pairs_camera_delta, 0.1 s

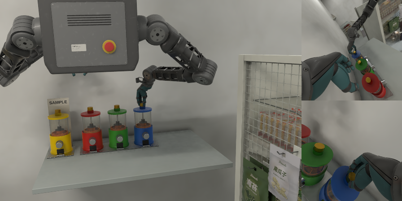R -54 20 1628, 1 98 20, -41 -18 89, 20, tips 8 29 123, 26 61 125, 6 67 125, -10 43 56. L -406 -154 1526, 4 98 19, -96 9 -25, 43, tips 15 -18 125, 24 -76 126, 6 -76 125, -10 -40 66. Base. Camera 572, -3 -98 -19

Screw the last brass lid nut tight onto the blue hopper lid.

R: position x=+2 y=-2 z=+2 rotation rx=-0.5 ry=-2.7 rz=-1.6 grip=-4 thumb thumb_x=-1 thumb_y=-1 thumb_z=+0 index index_x=+0 index_y=+1 index_z=+0 middle middle_x=+0 middle_y=+1 middle_z=+0 ring ring_x=+0 ring_y=-1 ring_z=+1 | L: position x=+0 y=+0 z=+0 thumb thumb_x=+0 thumb_y=+0 thumb_z=+0 index index_x=+0 index_y=+0 index_z=+0 middle middle_x=+0 middle_y=+0 middle_z=+0 ring ring_x=+0 ring_y=+0 ring_z=+0 | base forward=+0 left=+0 turn_left=+0.0
